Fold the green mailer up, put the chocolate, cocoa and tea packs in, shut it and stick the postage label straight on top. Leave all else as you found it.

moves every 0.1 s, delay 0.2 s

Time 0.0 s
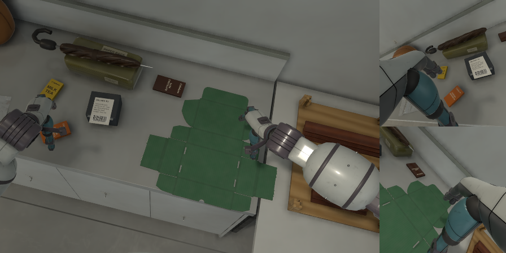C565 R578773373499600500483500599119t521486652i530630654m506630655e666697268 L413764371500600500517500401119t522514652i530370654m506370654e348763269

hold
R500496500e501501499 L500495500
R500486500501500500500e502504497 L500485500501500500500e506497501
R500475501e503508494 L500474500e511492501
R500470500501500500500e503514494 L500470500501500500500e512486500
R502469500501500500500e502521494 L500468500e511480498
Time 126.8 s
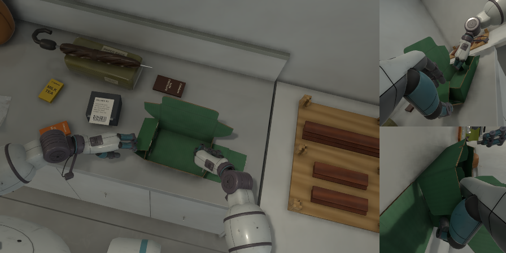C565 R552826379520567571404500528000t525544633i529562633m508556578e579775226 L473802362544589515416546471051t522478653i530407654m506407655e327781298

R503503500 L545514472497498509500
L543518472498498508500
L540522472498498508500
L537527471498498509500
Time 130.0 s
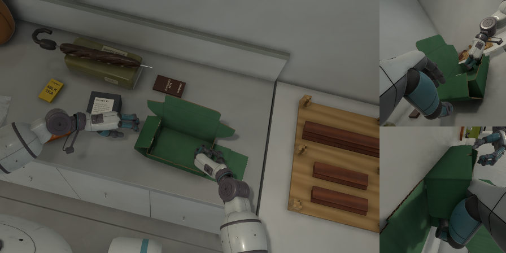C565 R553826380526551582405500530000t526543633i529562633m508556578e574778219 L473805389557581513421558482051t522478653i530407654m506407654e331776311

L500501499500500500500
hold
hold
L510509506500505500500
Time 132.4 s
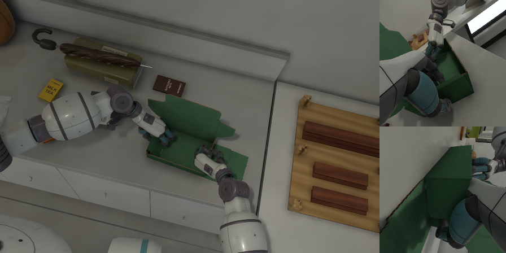C565 R553826380526551582405500530000t525544634i529562633m508556578e574778219 L498822387511599496405512530035t522468652i530413654m506412654e371763345

L495505503500500499500
L495505503
L494504502m500503500
L494504502500499500500
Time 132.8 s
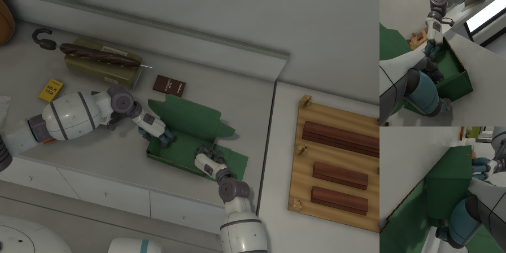C565 R553826380526551582405500530000t525544634i529562633m508556578e574778219 L497822387512599496405513530036t522467652i530411654m506410654e371764345

L494505503
L495506502501500504500
L498507501503500509500
Rt501518491 L499508501504500511500e509486512
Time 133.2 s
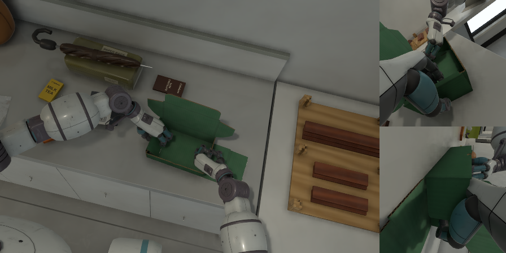C565 R553826379526551582405500530000t525544634i529562633m508556578e574778219 L496823387512599496405512529037t522467652i530410654m506409655e370764345

L499510501504500512500
L498511501503500513500
L498513501503500512500
L496511502502499509500
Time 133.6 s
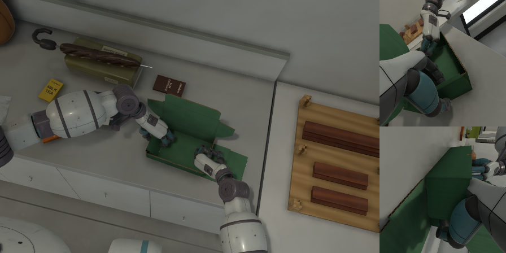C565 R553826379526551582405500530000t525544634i529562633m508556578e574778219 L497823387497600501405497530037t522467652i530411654m506409654e375758350

hold
L494510503501500503500
hold
hold
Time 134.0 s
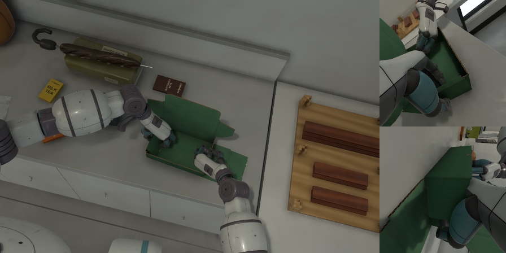C565 R553826379525551582405500530000t525544634i529562633m508556578e574778219 L498823387492600503405491530036t522467652i530411654m506410654e377757351

L495507503499499500500
L496504502498499497500
L498501502498500495500
L499498502498500495500
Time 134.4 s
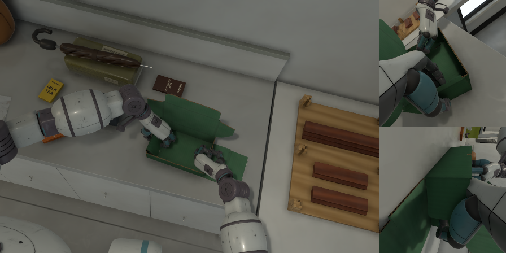C565 R553826379525551582405500530000t525544634i529562633m508556578e574778219 L498823387495600501405495530036t522467652i530411654m506410654e376758350

L499497502498500495500
L498498502498500495500t500498500i500505499m500504499
L497499501498500494500t500497500
L496500501498500494500m500503499
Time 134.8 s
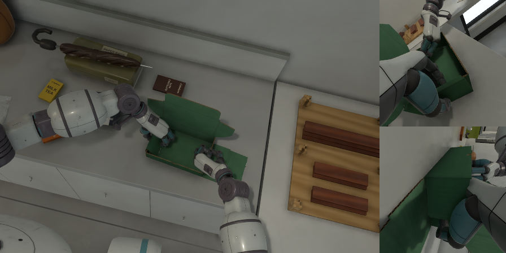C565 R553826380525551582405500530000t525544634i529562633m508556578e574778219 L498822387503600499405503530035t522467652i530413654m506411655e373760348

hold
L497501501i500504500m500503500
L497502501t500499500
L497502501
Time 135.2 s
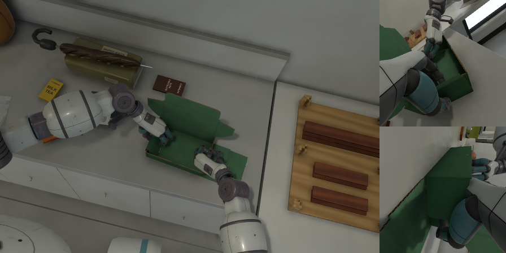C565 R553826380526551582405500530000t525544634i529562633m508556578e574778219 L497822387508600498405508530032t522465652i530414654m506412654e371761347

L497503501t500499500m500503499
L496503501
hold
hold
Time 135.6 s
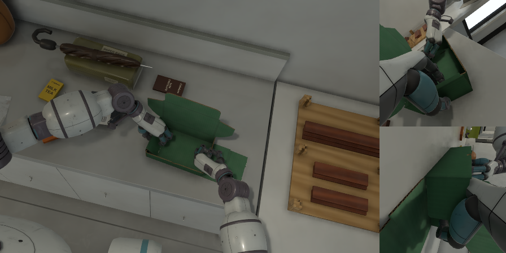C565 R553826380526551582405500530000t525544634i529562633m508556578e574778219 L496822388508600497405508530031t522464652i530413655m506412655e371762346

hold
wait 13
L500503500500500502500
L503504499501500503500t500502500i500503499m500502499
L505505498501500504500t499506501i500499500m500500499
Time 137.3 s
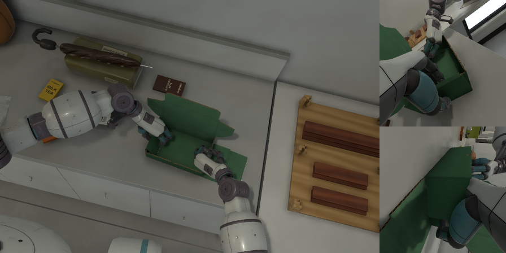C565 R553826380525551582404500530000t525544634i529562633m508556578e574778219 L496822388507600497405508530031t522464652i530414655m506413654e371761347

L506506497501500504500t500498500i500502500m500501500
L504505499501500503500t501482496i500511498m500505499
L500503500501500502500t503469490i500520494m500510497
L499503500501500502500t504465488i500521494m500511497
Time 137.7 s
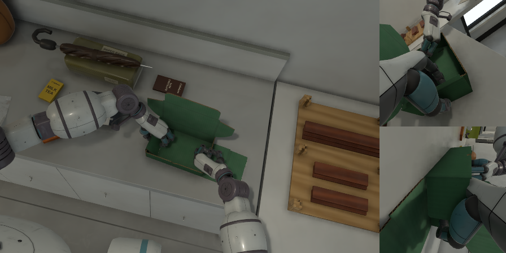C565 R553826380525551582404500530000t525544634i529562633m508556578e574778219 L498824387502600499405503530031t522467653i530416654m506414654e374761348

L499503500501500502500i500521493m500511496
L500503500501500502500
L500503500500500502500
L499503500500500503500
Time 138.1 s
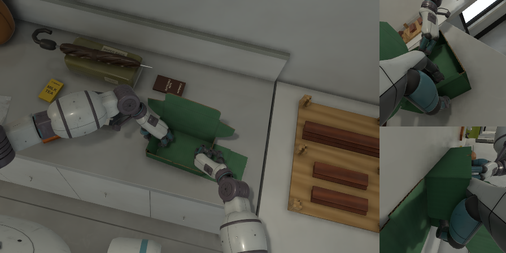C565 R553826380525551582405500530000t525544634i529562633m508556578e574778219 L497824387499600500405499530024t522461652i530418654m506416653e374760348

L499504501501500503500
L499504501501500503500
L498504501501500503500
L498505501501500503500
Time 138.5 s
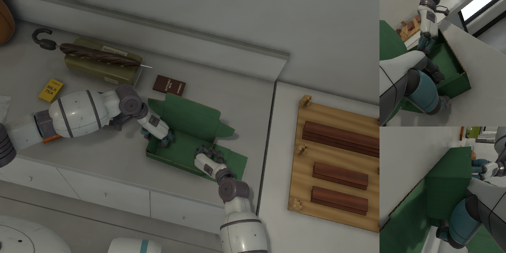C565 R553826379525551582405500530000t525544634i529562633m508556578e574778219 L497824387497600501405496530024t522461652i530418654m506416653e375759349

L497505501501499503500
L497506501500499504500
L497506501500500504500
hold
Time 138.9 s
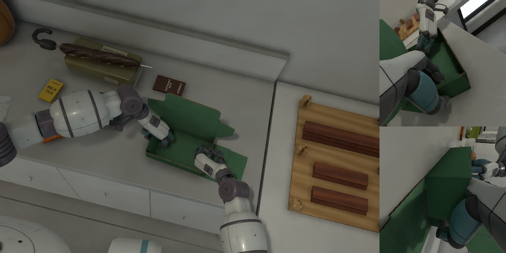C565 R553826379525551582405500530000t525544634i529562633m508556578e574778219 L497824387494600502405494530024t522461652i530418654m506416653e376758350

hold
Rt500509496i502490493
Rt501500500i500499500
Rt500499500i500501500
Rt500499500
Rt500499500i500501500
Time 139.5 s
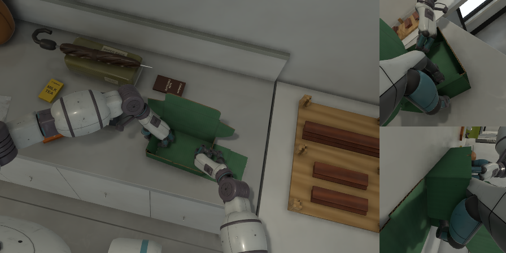C565 R553826379525551582405500530000t525543634i529562634m508556578e574778219 L497824387493600502405493530024t522461652i530418654m506416653e376758350

Ri500501500
Rt500495499i499505500m500500501
Rt500491501i498513501m500500503
Rt500488499i498515501m500498511
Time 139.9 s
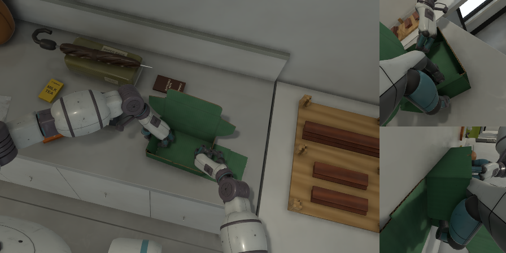C565 R553826379526551582405500530000t524541634i528565634m508556578e574778219 L497824387493600502405493530024t522461652i530418654m506416653e376758350

Rt500490499i498515501m500499510
Rt500495499m500500515
Rt500499500m500500508
Rm500500504
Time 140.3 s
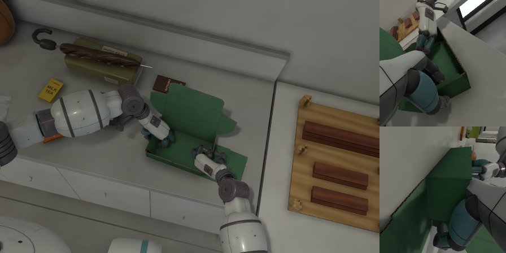C565 R553826379526551582405500530020t524528633i526583635m508555590e574778219 L497824387493600502405493530023t522461652i530418654m506416653e376758350

Rm500500499
R499489500
R499469498t500501500e504494494
R498455496500501501500t500495500i499505500e505493493
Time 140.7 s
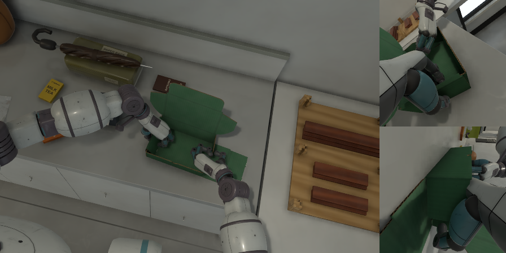C565 R553825379526551582405500530020t524529633i526584635m508555593e575778218 L497824387493600502405493530023t522461652i530418654m506416653e376758350

R497454496499502503500t499492505i499509501e504495494
R494462496498504507500t497489510i498511506e498501495 L497506501
R488471495497506512500t495490515i497511512e489508495
R482483493496508515500t498490514i497511515e479516494
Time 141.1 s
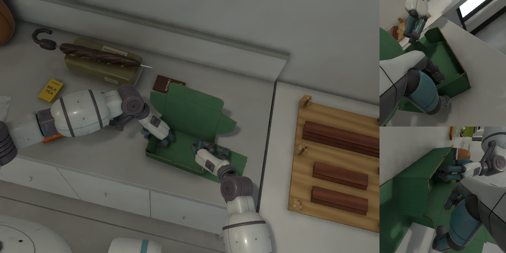C565 R552807377525553581406495533031t523522638i524592637m508555593e576776216 L497824387493600502405493530023t522461652i530418654m506416653e376758350

R477493491495508515500t502493510i498506511e471521494
R474499490495508515500t501497505i499503506
R473500491495508515500t500501500i500500502
R473503491495508516500
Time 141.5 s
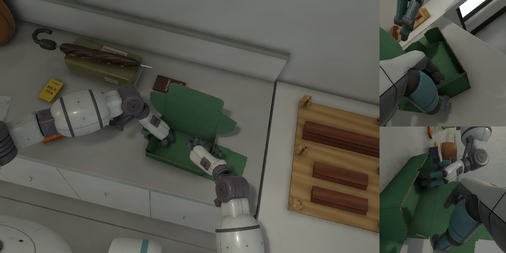C565 R542802373521564574413478544047t522511653i521603653m508555593e565784213 L497824387493600502405493530023t522461652i530418654m506416653e376758350

R474503491496508516500t500500499
R474502491496508515500e459520494
R474502491495508515500e457520495
R474502491495508515500t499500500e457517495
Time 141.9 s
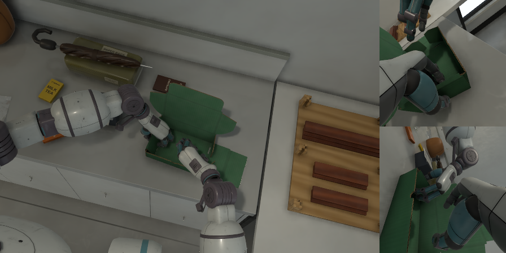C565 R531803368514573566426463556046t521513652i521603653m508555593e549792209 L497824387493600502405492530023t522461652i530418654m506416653e376758350

R474503491495508515500e457515494
R474502491495508515500e456513494
R474504490495508516500e456511494
R474503491495508515500e465506492
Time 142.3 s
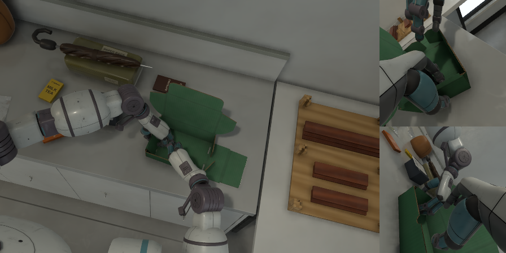C565 R519805363504581559443453567046t521513652i521603653m508555593e531799207 L496824388493600502405492530023t522460652i530418654m506416653e376758350

R474504491495508515500e480500488
R474503493496507515500e488498488 Lt502472489i499521493m501511497
R475507495495507516500e486500491
R475512505496506513500e492502500
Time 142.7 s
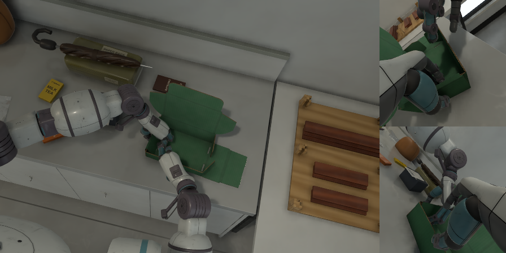C565 R507806359492584553462448576046t521513652i521603653m508555593e520800202 L496824388493600502405492530023t522460652i530418653m506416653e376758350

R475518519498504508500e505504512
R481518522499502504500e506505515 Le500497502
R491510512e502503509
R498502503e500500502
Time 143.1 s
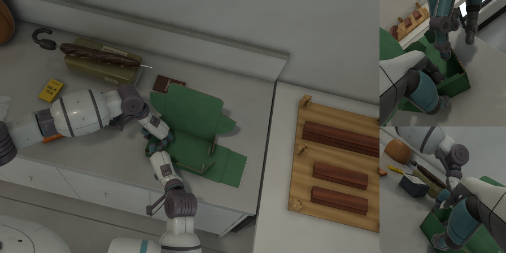C565 R497812363484585550474447581046t521513652i521603653m508555593e519802205 L496824388493600502405492530022t522460652i530419653m506417653e376757351

Re501499499
hold
hold
R500501501
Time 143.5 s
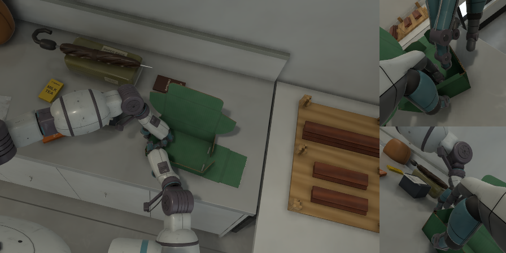C565 R496813364484585550475447581046t521513652i521603653m508555593e519802206 L496824388493600503405492530022t522460652i530419653m506417653e376757351

R501501501
R501501501
hold
R500501501
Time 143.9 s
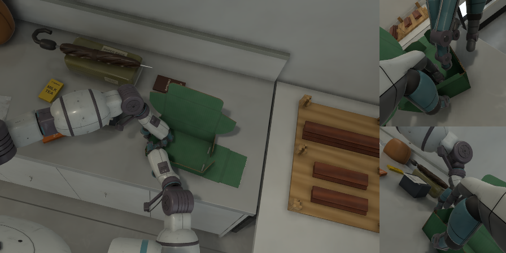C565 R496813364484585550474447581046t521513652i521603653m508555593e519802206 L496824388493600502405492530022t522460652i530419653m506417653e376757351

hold
R499502501
R496508501e507498499
R494514501e514496498
R496514501e512497497
R499510500e506498497
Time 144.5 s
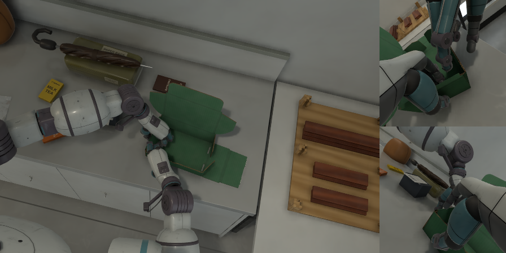C565 R495815364484585550474447581046t521513652i521603653m508555593e522801206 L496824388493600502405492530022t522460652i530419653m506417653e376757351

R501508499e504498497
R502509499e503498498
R502511500i500496500e502499498
R502513500e501500499
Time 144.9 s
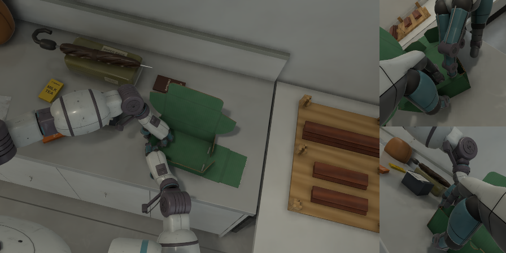C565 R495818364484584551475446580048t521513652i521607653m508555593e524800204 L496824388493600503405492530022t522460652i530419653m506417653e376757351

R502514501i500492500e500501500
R503516501i501489500e499501501
R503517502i501486501e498501502
R503519502t499500500i501483501e496502503
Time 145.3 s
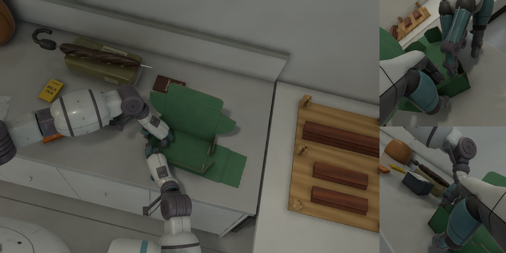C565 R495819363483583553475444579050t520513652i521612652m508555593e527799203 L496824388493600503405492530022t521460652i530419653m506417653e376757351

R504520502i500480501e494503504
R504522502i501477501e493504504
R504523503i501472501e492505506
R504524504i501469500e489506507
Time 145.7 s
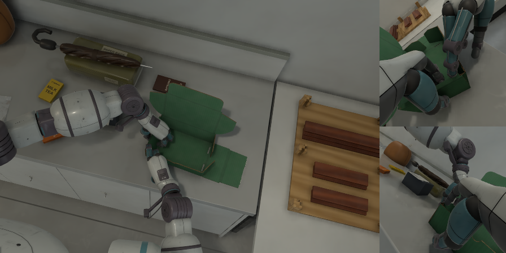C565 R496821362482581556475442577053t520512652i521618652m508555593e530797201 L496824388493600503405492530022t521460652i530419653m506417653e376757351

R504523505i501464500e486508508
Ri502460499e483509509
Ri502457498
Ri503454497
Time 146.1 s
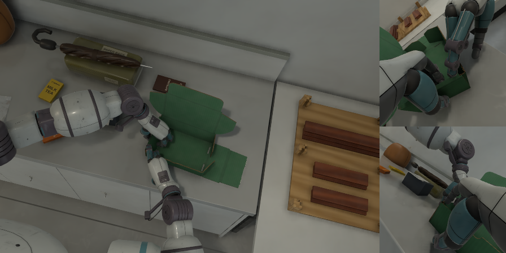C565 R496822362481580557475440576054t519513652i521620652m508555593e533796201 L496824387493600503405492530022t521460652i530419653m506417653e376757351

Ri503452496
Ri504449495
hold
Ri504449494 Lt502485495i500511497m500506498
R503523504 Lt500499500i500501500m500501500
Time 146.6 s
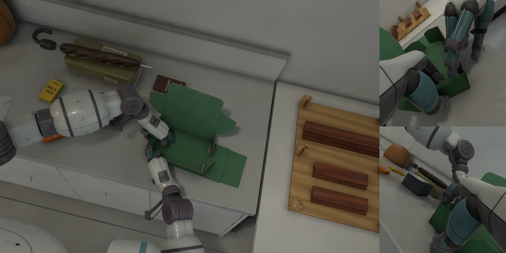C565 R496822362481579558475439575053t519513652i521618652m508555593e533796201 L496824388493600503405492530022t521460652i530419653m506417653e376757351

Lt500501500i500499500m500499500
R503523504
R502523504 Lt500499500i500502500m500501500
L500504502500500501500t501503501i500498501m500498501
R502524504 Lt501499500i500501500m500500501
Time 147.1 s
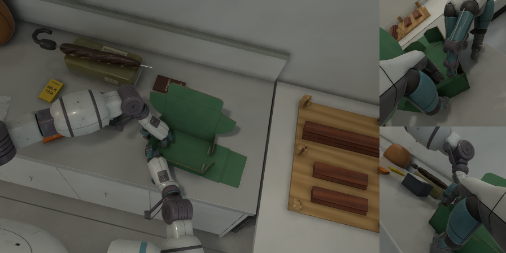C565 R496821362481579558475439575052t519513652i520616652m508555593e532796201 L496825387492600503405492530027t520462652i529416654m506415653e376757351

Lt502494499i500504499m500501500
Lt501491498i500506498m500503499
Li500506499
Lt501494499
